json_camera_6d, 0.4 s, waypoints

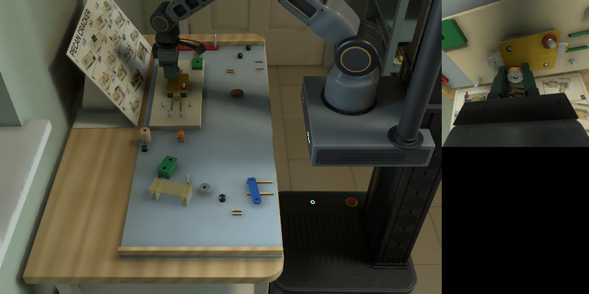R -154 -235 1600, 2 71 70, -3 70 -71, 26. Base. Camera 1025, -2 -72 -70
{"arm": {"position": [-0.154, -0.235, 1.600], "rotation": [0.999, 0.006, -0.040, -0.033, 0.699, -0.714], "gripper": 0.026}, "base": [0.000, 0.000, 0.000]}

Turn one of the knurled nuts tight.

{"arm": {"position": [-0.154, -0.235, 1.599], "rotation": [0.999, 0.006, -0.040, -0.033, 0.699, -0.714], "gripper": 0.041}, "base": [0.000, 0.000, 0.000]}
